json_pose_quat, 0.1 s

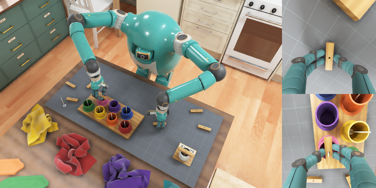R 525 -61 92, 1 11 -99, 100 -2 1, 14, tips 0 -16 145, 12 14 147, -12 15 147. L 479 316 30, 0 0 -100, -84 -54 0, 21, tips 0 19 145, 12 -18 147, -12 -19 146. Base. Camera 1129 569 1207, -52 -31 -79, -51 86 1
{"right": {"position": [0.525, -0.061, 0.092], "rotation": [0.035, -0.712, -0.700, -0.042], "gripper": 0.014, "thumb": [0.000, -0.016, 0.145], "index": [0.012, 0.014, 0.147], "middle": [-0.012, 0.015, 0.147]}, "left": {"position": [0.479, 0.316, 0.030], "rotation": [0.001, 0.878, -0.479, 0.000], "gripper": 0.021, "thumb": [0.000, 0.019, 0.145], "index": [0.012, -0.018, 0.147], "middle": [-0.012, -0.019, 0.146]}, "base": [0.000, 0.000, 0.000]}

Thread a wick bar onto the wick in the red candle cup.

{"right": {"position": [0.525, -0.065, 0.090], "rotation": [0.031, -0.712, -0.700, -0.039], "gripper": 0.000, "thumb": [0.000, -0.008, 0.142], "index": [0.012, 0.007, 0.144], "middle": [-0.012, 0.008, 0.145]}, "left": {"rotation": [0.000, 0.878, -0.479, 0.000], "gripper": 0.013, "thumb": [0.000, 0.014, 0.145], "index": [0.012, -0.013, 0.147], "middle": [-0.012, -0.015, 0.146]}}
